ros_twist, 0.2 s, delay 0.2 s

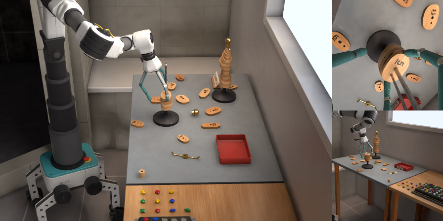R 392 -401 133, 24 -10 -97, 90 -36 26, 85, tips 0 -55 199, 40 22 200, -40 22 200. Base. Camera -366 -2156 1285, 34 77 -54, 91 -41 0

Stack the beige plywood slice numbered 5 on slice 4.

twist: {linear: {x: 0.000, y: 0.000, z: 0.000}, angular: {x: 0.00, y: 0.00, z: 0.00}}
gripper: {position: 0.070}
thumb: {thumb_x: 0.000, thumb_y: 0.000, thumb_z: 0.000}
index: {index_x: 0.000, index_y: 0.000, index_z: 0.000}
middle: {middle_x: 0.000, middle_y: 0.000, middle_z: 0.000}
cmd_vel: {linear: {x: 0.000, y: 0.000}, angular: {z: 0.00}}
